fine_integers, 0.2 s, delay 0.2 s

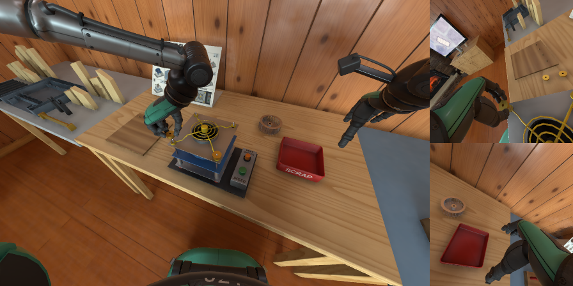R 441 -323 220, 0 0 -100, 82 -57 0, 96, tips 15 -12 123, 21 106 124, 4 106 125, -13 107 122, -28 104 102. L 435 162 191, 1 0 -100, -2 -100 0, 18, tips 15 -29 124, 24 -61 125, 6 -63 125, -11 -43 56, -22 -42 51. Base. Head 4 41. Camera 141 6 487, 66 5 -75, 7 -100 -1
44132,-32288,22033,-27826,-14527,51,9600,1495,-1196,12309,2111,10565,12424,395,10619,12530,-1254,10669,12162,-2814,10437,10222,43502,16200,19131,31371,-379,142,1790,1504,-2941,12403,2386,-6125,12517,577,-6337,12503,-1055,-4257,5571,-2215,-4236,5074,0,0,0,698,7167

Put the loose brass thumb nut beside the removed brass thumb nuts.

44095,-32279,22050,-27829,-14530,47,9600,1493,-1193,12310,2112,10562,12425,393,10616,12531,-1256,10666,12164,-2815,10434,10224,45218,17976,22639,29910,-9775,213,293,1496,-4022,12090,2279,-5595,12399,583,-5732,12303,-1031,-4243,5571,-2156,-4195,5107,8,-3,-1,699,7160
